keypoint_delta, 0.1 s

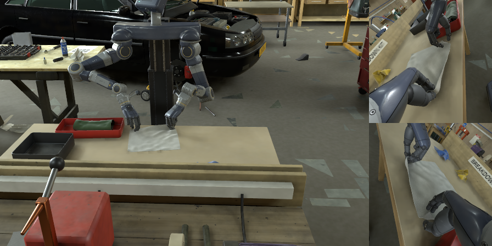R -296 907 1872, 0 100 -1, 60 -1 -80, 27, tips 15 26 124, 23 67 126, 6 68 125, -10 41 66, -21 39 60. L -81 899 1857, 0 100 0, 82 0 57, 0, tips 15 -40 124, 24 -49 125, 6 -47 125, -10 -43 56, -22 -42 51. Base. Camera 1744, 0 43 90, 100 1 0

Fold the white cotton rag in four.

R500500500505500494495500506t500504500i500495500m500495500r500500500l500500500 L500500500t504473488i495514494m499512493r500500500l501501500 B500500500
